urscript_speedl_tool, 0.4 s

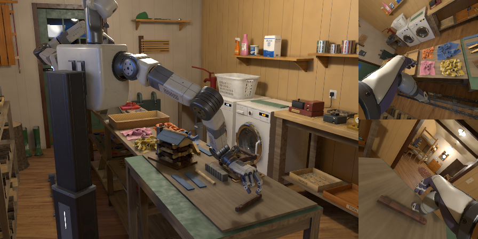R 308 600 1249, 27 93 -26, 67 -37 -65, 29, tips 15 25 124, 24 69 125, 6 69 126, -10 41 66, -22 39 60. L -428 73 2013, 0 100 0, -58 0 -82, 96, tips 15 12 123, 21 -106 124, 4 -106 125, -13 -107 122, -28 -104 102. Base. Camera 685, 0 23 97, 100 0 0

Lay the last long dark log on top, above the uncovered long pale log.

speedl(in_tool([0.001, -0.018, 0.002, 0.34, 0.01, 0.01]), a=5) # right
rq_move(177) # right
set_thumb([0.000, 0.000, 0.000]) # right
set_index([0.000, 0.000, 0.000]) # right
set_middle([0.000, 0.000, 0.000]) # right
set_ring([0.000, 0.000, 0.000]) # right
set_little([0.000, 0.000, 0.000]) # right
speedl(in_tool([0.000, 0.000, 0.000, 0.00, 0.00, 0.00]), a=5) # left
rq_move(0) # left
set_thumb([0.000, 0.000, 0.000]) # left
set_index([0.000, 0.000, 0.000]) # left
set_middle([0.000, 0.000, 0.000]) # left
set_ring([0.000, 0.000, 0.000]) # left
set_little([0.000, 0.000, 0.000]) # left
set_base([0.000, 0.000, 0.000])
